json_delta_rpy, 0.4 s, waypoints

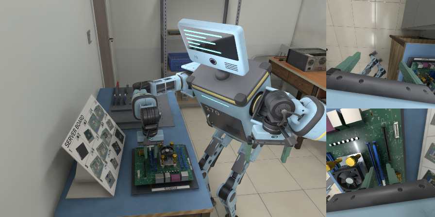R 560 -40 71, 1 0 -100, 83 -56 1, 32. L 380 379 225, -1 0 -100, 71 -71 -1, 110. Base. Camera 1036 612 751, -57 -67 -48, -76 65 -1

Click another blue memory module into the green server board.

{"right": {"position": {"x": -2.4, "y": -4.6, "z": 14.5}}, "left": {"position": {"x": 0.0, "y": 0.0, "z": -0.1}}}
